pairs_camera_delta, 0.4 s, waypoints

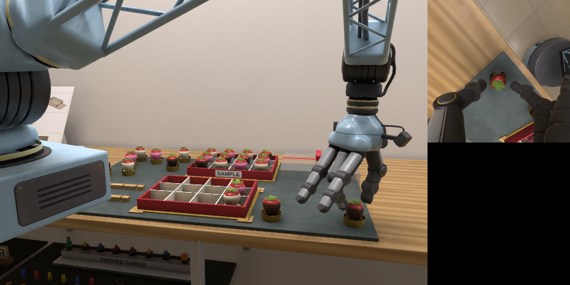R 297 113 795, 0 98 20, -86 10 -50, 50, tips 0 -38 176, 30 125 157, 0 36 178, -30 122 159. Camera 353, -2 -98 -21

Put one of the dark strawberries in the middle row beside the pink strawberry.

position x=+1 y=+16 z=+4 rotation rx=-0.3 ry=+0.0 rz=+0.1 grip=-15 thumb thumb_x=+0 thumb_y=+8 thumb_z=+0 index index_x=+0 index_y=+0 index_z=+0 middle middle_x=+0 middle_y=-8 middle_z=+0 ring ring_x=+0 ring_y=+3 ring_z=-3
